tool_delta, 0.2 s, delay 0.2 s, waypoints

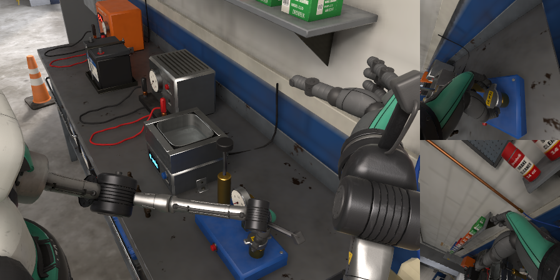R 162 216 460, -40 -6 92, 92 1 40, 96, tips 15 -12 123, 21 106 124, 4 106 125, -13 107 122, -28 104 102. L 125 827 728, -18 98 8, -44 0 -90, 46, tips 16 -16 124, 24 -77 125, 6 -77 125, -10 -40 63, -21 -39 57. Camera 1814, 0 57 82, 100 1 0

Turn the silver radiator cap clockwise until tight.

R501499501 L498500500510500548486t502464489i498519496m500520494r500500496l500499497
